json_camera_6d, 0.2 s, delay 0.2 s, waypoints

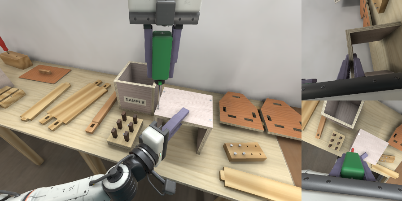R 24 -74 371, 0 73 69, 100 0 0, 42. L 103 44 454, 65 -52 56, 0 73 68, 12. Base. Head 0 43. Camera 498, 0 -73 -68
{"right": {"position": [0.024, -0.074, 0.371], "rotation": [0.000, -0.689, 0.725, 1.000, 0.003, 0.003], "gripper": 0.042}, "left": {"position": [0.103, 0.044, 0.454], "rotation": [0.761, 0.442, -0.474, 0.000, 0.731, 0.682], "gripper": 0.012}, "base": [0.000, 0.000, 0.000], "head": [0.001, 0.751]}

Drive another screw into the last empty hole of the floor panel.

{"right": {"position": [0.024, -0.067, 0.379], "rotation": [0.001, -0.684, 0.729, 1.000, 0.008, 0.006], "gripper": 0.032}, "left": {"position": [0.103, 0.052, 0.463], "rotation": [0.765, 0.440, -0.470, -0.003, 0.733, 0.680], "gripper": 0.000}, "base": [0.000, 0.000, 0.001], "head": [0.003, 0.751]}
